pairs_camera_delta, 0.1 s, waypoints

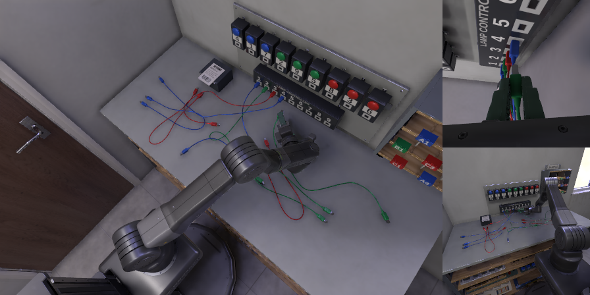R 252 -129 1203, -14 -81 56, 41 47 78, 13. Base. Camera 1145, -12 -43 -90

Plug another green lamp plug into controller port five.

position x=+20 y=-22 z=+14 rotation rx=+7.0 ry=-12.6 rz=+12.1 grip=-13 | base forward=+0 left=+0 turn_left=+0.0
